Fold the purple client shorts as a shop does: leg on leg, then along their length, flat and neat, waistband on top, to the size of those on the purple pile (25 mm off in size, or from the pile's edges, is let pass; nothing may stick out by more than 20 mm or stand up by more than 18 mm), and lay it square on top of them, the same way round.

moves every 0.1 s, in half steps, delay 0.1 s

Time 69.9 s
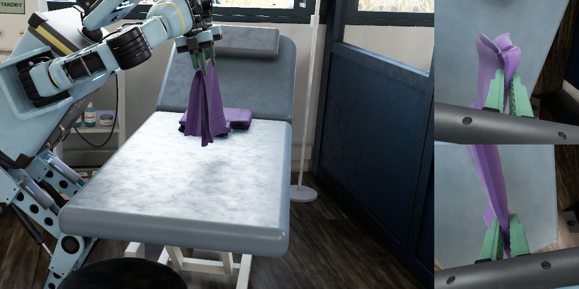C519 R492589673525597497596474486010e445560610 L499589718525597496596475486008e463556791

B499538500
B500539501
B500539501
B500539501
B499539501
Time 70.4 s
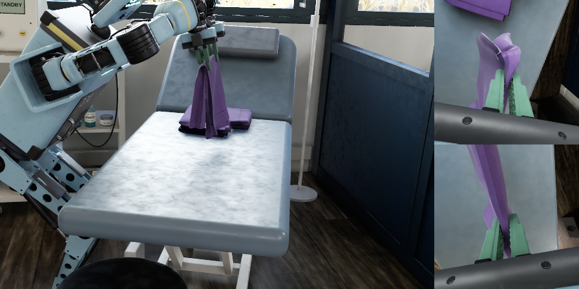C519 R495589694525597497596474486010e448560631 L502588740525597496596475486008e466556812

B499540501
B500540500
B500540500
B500539501
B499538501
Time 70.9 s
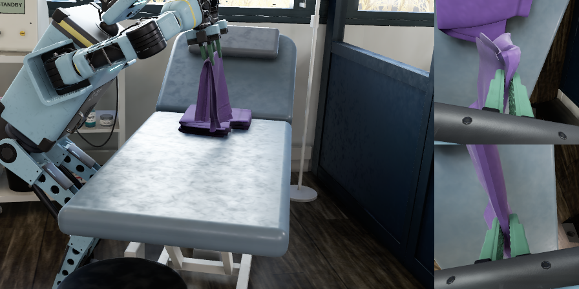C519 R498589716525597497596474486010e451560653 L505588762525597496596475487008e468556834

B499537501
B500536500
B500535500
B500534501
B499533501
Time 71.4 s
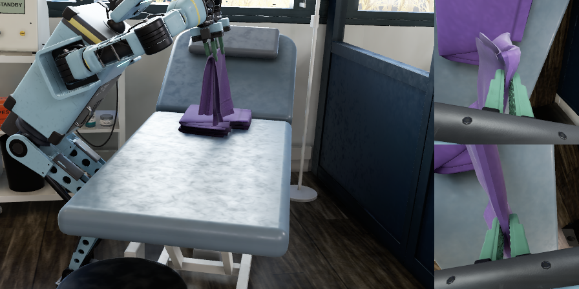C519 R501589735525597497596474486010e454560673 L507588780525597496596475487008e471556854

B499531501
B500529500
B500527500
B500525500
B500523501
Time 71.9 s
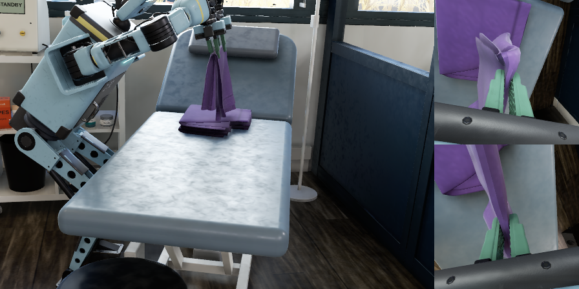C519 R503589753525597497596474487010e456560690 L510588799525597496596475487008e473556871

B500521501
B500519500
B500517500
B500514500
B499511500
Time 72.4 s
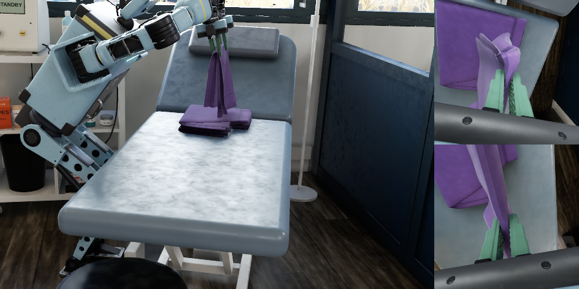C519 R505589765525597497596474487010e458560701 L511588810525597496596475487008e474556882

B499509500
B500506501
B500504500
hold
hold
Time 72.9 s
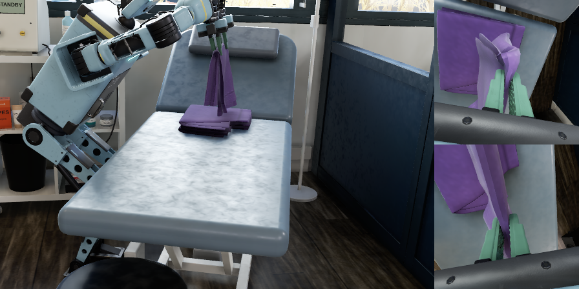C519 R505589769525597497596474487010e458560705 L511588815525597496596475487008e474556887

hold
R500500500 L500500500
hold
hold
hold
hold
